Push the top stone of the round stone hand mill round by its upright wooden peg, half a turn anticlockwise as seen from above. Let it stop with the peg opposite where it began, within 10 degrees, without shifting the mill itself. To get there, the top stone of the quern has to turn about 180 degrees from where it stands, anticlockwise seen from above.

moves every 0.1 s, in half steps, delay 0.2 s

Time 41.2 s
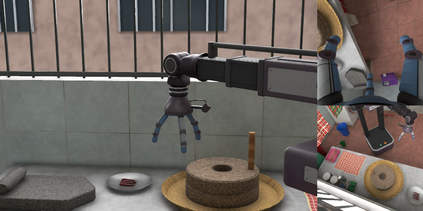C513 R515623635500600500421500439142t500418647i571541647m429541647e533561618

hold
R504500507504508502500t500506500i495497500m505497500
R512500518512520504500t500512500i490494500m510494500
R525498534522536507500t500511500i490494500m510494500
R536494548531550511500t500509499i491495499m509495499
R547486565538566518500t500506500i491495500m509495500
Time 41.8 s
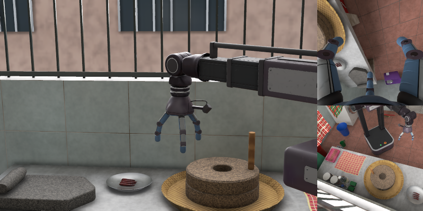C513 R517623638498600507415502448126t500429647i562535647m438535647e536561617

R557478580546580522500t500505500i490495500m510495500
R561468589548586526500t500506500i490494500m510494500
R563462592548586526500t500507500i490494500m510494500
R563458595545584525500t500508500i490494500m510494500
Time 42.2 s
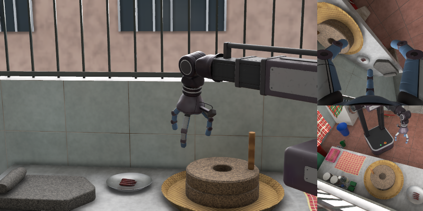C513 R527619653496594534400498492104t500437647i550529647m450529647e546561613

R563458595542584520500t500508500i492495500m508495500
R561462596537586519500t500508500i496498500m504498500
R561470596529590519500t500508500i497498500m503498500
R561478599524594522500t500508500
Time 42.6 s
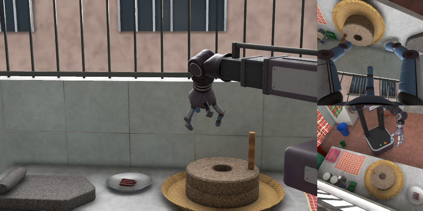C513 R539612671508582557411480541082t500446647i541523647m459523647e550561616

R562488601520600523500t500502500i493496499m507496499
R562494601519602526500t500509499i484491497m516491497
R562498601520604527500t500503500i498499500m502499500
R562498601524604529500t500501500i505503501m495503501
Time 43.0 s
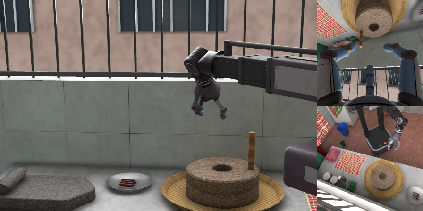C513 R551609689532577555454462580066t500454647i534519646m466519646e546561635

R563500602529604529500i509505501m491505501
R563500602533602528500
R563500600536600529500
R558498591537592526500
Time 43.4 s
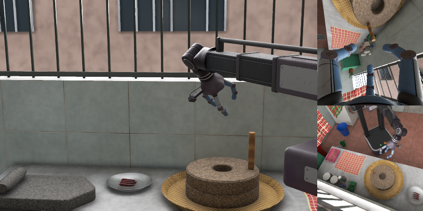C513 R563609708550577541518445581072t500455647i538522647m462522647e545562661

R553498580536578522500
R542498563530560516500
R531500547525544512500
R520500530517528508500
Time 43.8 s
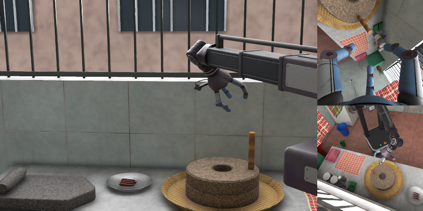C513 R573609723557577530562436547074t500455647i539522646m461522646e549561682

hold
hold
hold
hold
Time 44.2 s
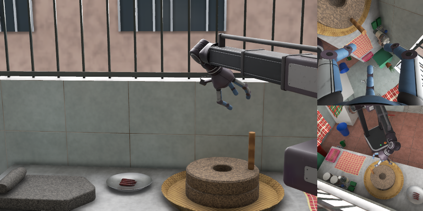C513 R575609726558577528569436534074t500455647i539522646m461522646e550561686

R500508500e499508498
R500518500e499520498
R500534500e500534500
R500548500e502544499
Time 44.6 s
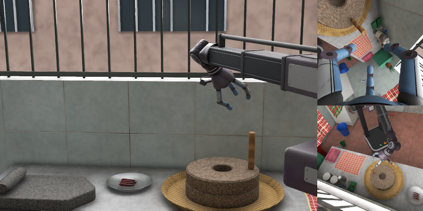C513 R575610726558577528569436534074t500455647i539522646m461522646e550563686

R500560500e504552502
R500566500e507554503
R500566500e506552501
R500562500e503552501
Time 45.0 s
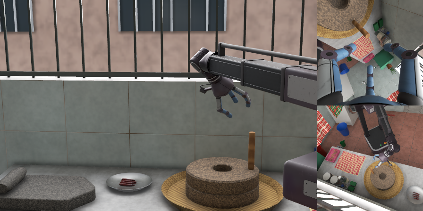C513 R575619726557577528569437534074t500455647i539522646m461522646e551572686

R500560500e503552501
R500558500e500552500
R500560500e500552500
R500562500e503552501
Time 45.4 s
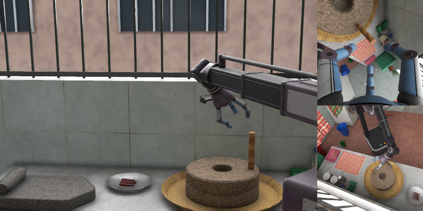C513 R575630726556578528570437534074t500455647i539522646m461522646e551582686

R500562500e503552501
R500558500e500552500
R500560500e500552500
R500558500e500552500
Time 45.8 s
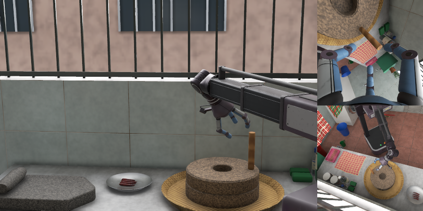C513 R575640726556578528570437535074t500455647i539522646m461522646e551592686

R500554500e499552498
R500542500e496548498
R498528501e496532498
hold
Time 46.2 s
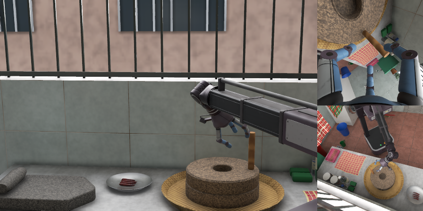C513 R575649726557577528569436534074t500455647i539522646m461522646e551602686

R500502500
hold
hold
hold
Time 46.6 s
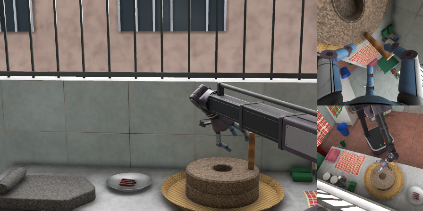C513 R575650726558577528569436534074t500455647i539522646m461522646e550603686

R500504500
R500514500e500514500
R500530500e500528500
R500538500e500536500
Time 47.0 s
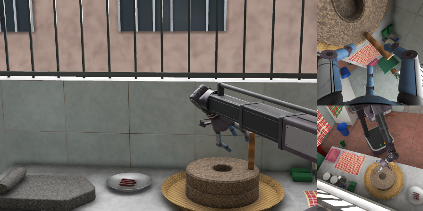C513 R575651726558577528569436534074t500455647i539522646m461522646e550604686

R500532500e500532500
hold
hold
hold
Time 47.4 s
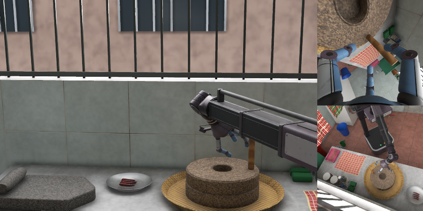C513 R575657726558577528569436534074t500455647i539522646m461522646e550610686

hold
hold
R513500508t500505500i496498500m504498500
R528500517
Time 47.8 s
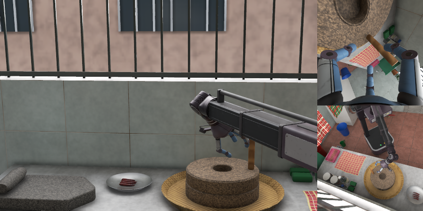C513 R575657726558577528569436534074t500455647i539522646m461522646e550609686

R548500528t500505500i496498500m504498500
R555500533t500505500i496498500m504498500
R554500531t500505500i496498500m504498500
R548500526t500505500i496497500m504498500
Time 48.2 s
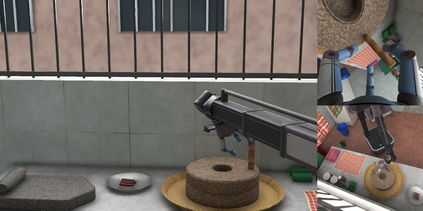C513 R582657730558577528569436534064t500461647i535520647m465520647e556609690

R539500520t500505500i496497500m504497500
R529498515t500505500i496497500m504497500
R520500508t500505500i496498500m504497500
R513500506t500505500i496498500m504498500
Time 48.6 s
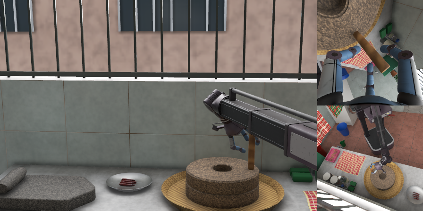C513 R590657735558577528569436534052t500467647i530517647m470517647e563609694

R508500504t500505500i496498500m504498500
Rt500505500i496498500m504498500
R503500501t500505500i496498500m504498500
R503500501t500500499i496498500m504498500
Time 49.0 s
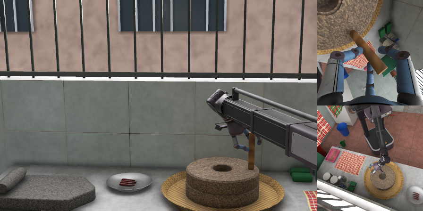C513 R592657735558577528569436534041t500473647i525515646m475515647e565609694

Rt500499499i496498500m504498500
Ri496498500m504498500
Ri496498500m504498500
Rt500499500i496497500m504498500
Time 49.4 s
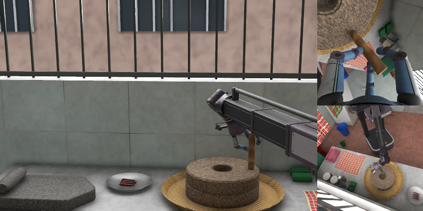C513 R592657736558577528569436534035t500472646i521512647m479512647e565609695

Ri496497500m504497500
Ri496497500m504497500
Ri500500499m504497500
Ri500501499m505498500
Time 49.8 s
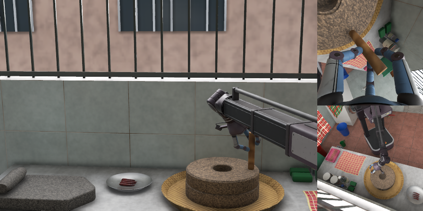C513 R592657736558577528569436534030t500471646i518510647m483509647e565609695

Rt500505499i491495497m507497497
R501500502t500514495i480489490m516491490
R500500507500494500500t500518492i475486485m521488485
R502498513500486500500t500517493
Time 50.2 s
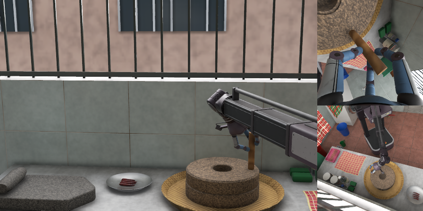C513 R592657736558577528569436534026t500473646i517509647m486508647e565609695

R501498523502478499500t500518493i476486485m523488485
R502498535502470499500t500520492i475484483m527487482
R500498550502460499500t500523490i474483481m531486479
R496498560503452501500t500524489i473483479m532486477
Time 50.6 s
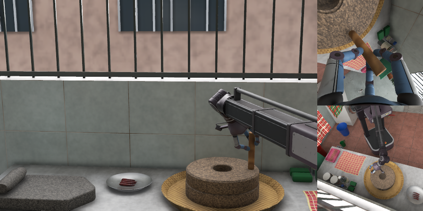C513 R592657738554577534565436542024t500473645i514509646m484507646e567609693

R491498563503448501500
R486498562503446501500i473482479
R481498558504446499500
R475498557504448499500
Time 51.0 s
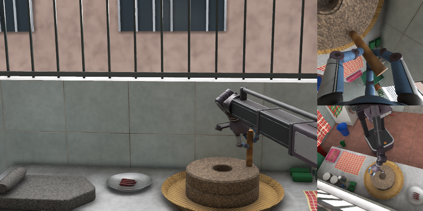C513 R591657747541577548549437560024t500474645i514509646m484507646e573609694

R470498556504448499500
R464498555503448501500
R459498551503446501500
R456496546503446501500
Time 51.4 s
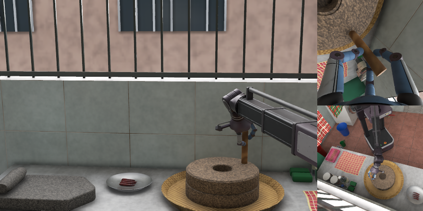C513 R587657756523577559528437572024t500474645i514509646m485508646e579609696

R453496541503446501500
R446496538503448501500
R443498533504448502500
R441498527504448502500
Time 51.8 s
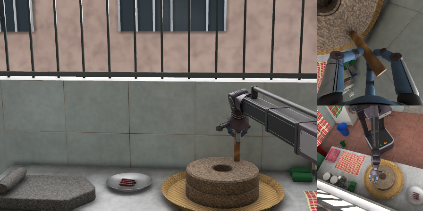C513 R580657763503578563502437578024t500474645i514509646m485508646e584609700

R439498521504448502500
R436496516503448501500
R435496510501446502500t500522490m532484476
R434496505501446502500
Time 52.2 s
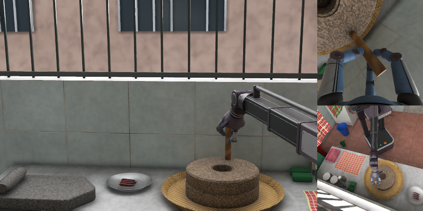C513 R571657767483577561478436574024t500475645i514509646m485508646e586609705

R435496500502448503500
R435496493502448503500
R439498488502448503500
R440496482499448503500
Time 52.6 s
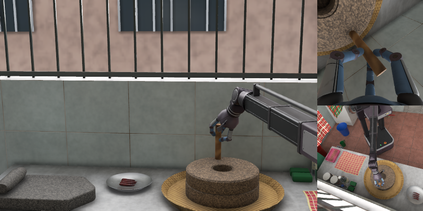C513 R560657768464577552455436563023t500475645i515508646m485509646e587609711

R441496476499448503500
R442496471499448503500
R444496465501448502500
R445496460499446503500t500521491i473484480
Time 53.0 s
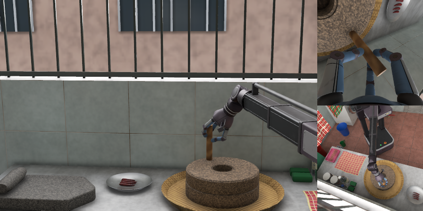C513 R551657765449577537437437545023t500475644i514508646m485509646e587609717

R450496457499446503500
R454496452499446503500
R459496448499448503500i472484480m532482474
R464496445499448503500
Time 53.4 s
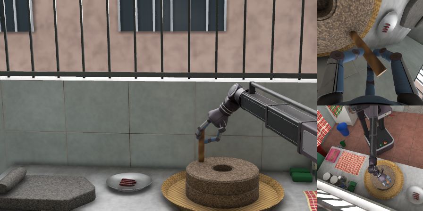C513 R543657759440577519426437522023t500475644i514508646m485510647e585609722

R470496443498448504500m531482475
R474496443498450504500
R481496446498454504500
R486496449499460503500
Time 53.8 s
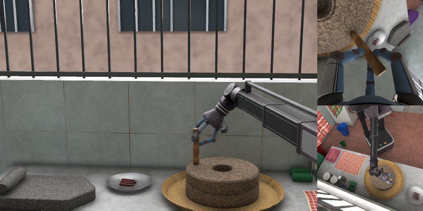C513 R537657750437577498423437497023t500475644i515508646m485510647e581609726

R491496458498470501500i472486480m531481474
R494496466498478501500
R496496476
hold
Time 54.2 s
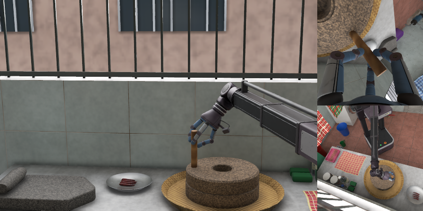C513 R536657743439578485425437480023t500475644i515508645m486510647e579609728

Rt499520492m530480474
hold
Rt499520492i471487481m530479474
Rt500515494i478490487m524484482
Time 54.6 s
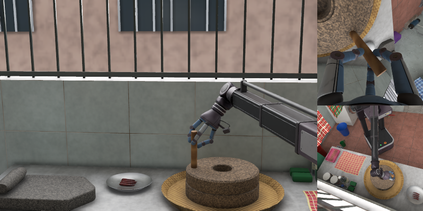C513 R535657743439578484425437479023t500475644i515508645m485510647e578609728

R500496493t500505498i492496496m509494495
R502496496t500499500i501500500m500501500
R503496501m500501500
R502498503t500498500i502501500m500500499
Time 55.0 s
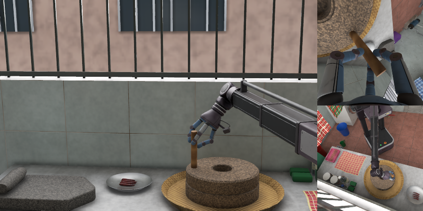C513 R536657742439577484425437479026t500474644i515508646m483511647e579609728

R502498503t500498500i502501500m500500499
R502500503t500494501i506504500m495502499
R511500505t500486502i516510500m484508499
R521500506t500482502i519511501m479511499
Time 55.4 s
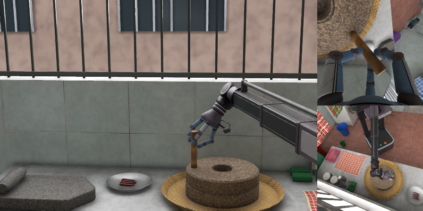C513 R536657743438577484426436480032t500471645i518510646m481512647e579609729

R534498508499506503500t500480501i519511501m480510500
R545496511499512503500t500481500i517510500m484509500
R555494507498518504500t500485500i514508500m488507500
R560494496498520504500t500492500
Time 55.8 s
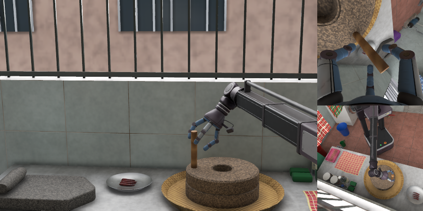C513 R541656744437576485426435482081t500448647i540523647m459524647e585609729

R563492475499524506500t500499500m496502500
R567490456500530507500t500503500
R565488428500536507500
R565488409500540507500
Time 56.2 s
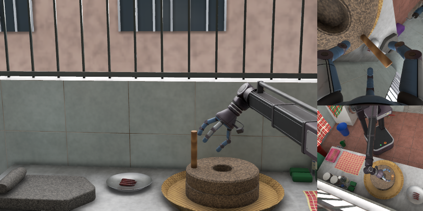C513 R553655741433574494426433494097t500441647i548528647m452528647e597609720

R558488395501542509500t500501500
R554486390501542509500t500501500
R548488391503540508500
R544488396503538508500
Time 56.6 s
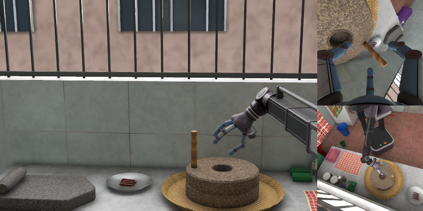C513 R564653724430570513431429513096t500443647i549528647m452528647e609609691

R536490406502532506500
R532490421502528506500
R522494442502520503500
R514496460502514503500
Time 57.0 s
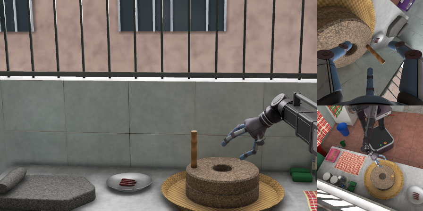C513 R571650707431567529439425526096t500444647i549528647m452528647e615609664

R507498478501508502500
hold
hold
hold
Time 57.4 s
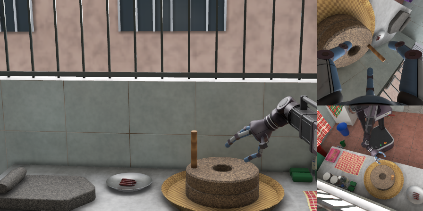C513 R573650702433565534442424529096t500444647i549528647m452528647e616609656

hold
hold
hold
hold
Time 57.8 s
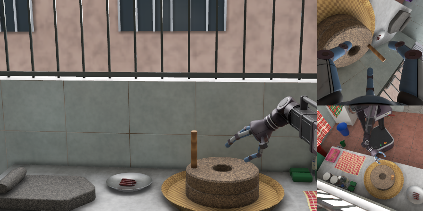C513 R573650702433565534441424529096t500444647i549528647m452528647e616609656

hold
hold
hold
hold
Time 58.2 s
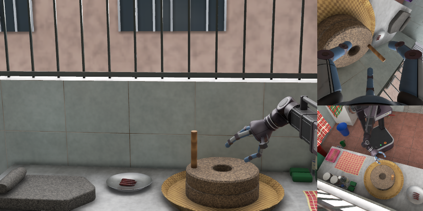C513 R573650702433565534441424529096t500444647i549528647m452528647e616609656

hold
hold
hold
hold
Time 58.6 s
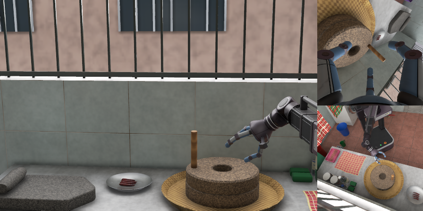C513 R573650702433565534441424529096t500444647i549528647m452528647e616609656

hold
hold
hold
hold
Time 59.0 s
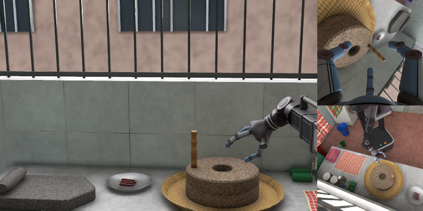C513 R573650702433565534441424529096t500444647i549528647m452528647e616609656

done
